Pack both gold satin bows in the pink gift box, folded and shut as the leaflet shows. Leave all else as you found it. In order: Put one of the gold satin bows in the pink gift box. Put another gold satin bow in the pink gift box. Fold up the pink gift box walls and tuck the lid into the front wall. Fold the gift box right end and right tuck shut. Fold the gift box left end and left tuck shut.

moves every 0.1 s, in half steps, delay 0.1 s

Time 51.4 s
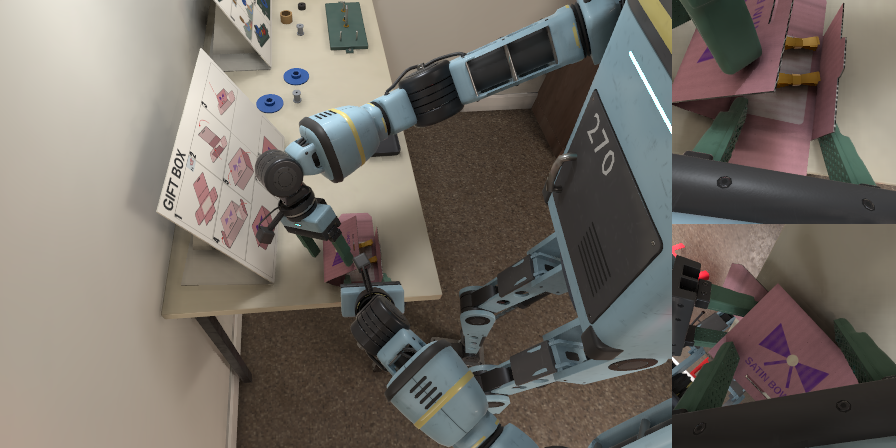C556 R501685356540588474427548549081e546627410 L518696350497569572600498506064e571651253

R535510505512508516495
R530508505512508513500
R525510503510506507500
R518514505504504501500
hold
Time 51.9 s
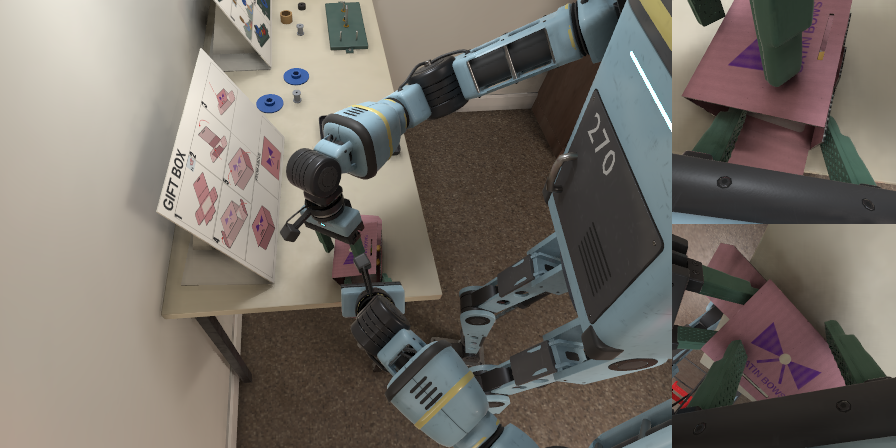C556 R507684357524595481423530556072e551631419 L519696350497569572600498506064e571651253

hold
hold
R504506504506506500500e500498506
R503498503507508504500
R500498503504506504500
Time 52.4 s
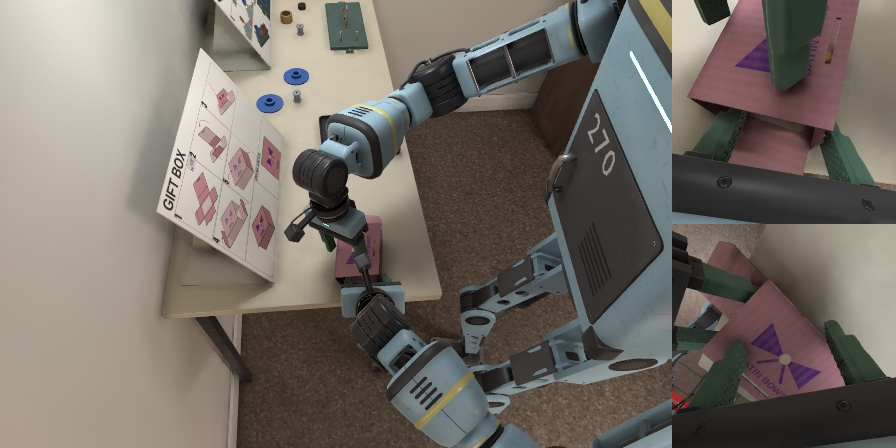C556 R508684357520597484424526560072e551631421 L519696350497569572600498506064e571651253

R497498500503502503516
R493500504503502503500 L503516497496504496500
R489502508 L503516494496508496500
R493508504496502493500 L502516493497510494500
R500512500488504484500 L503516492497512494500
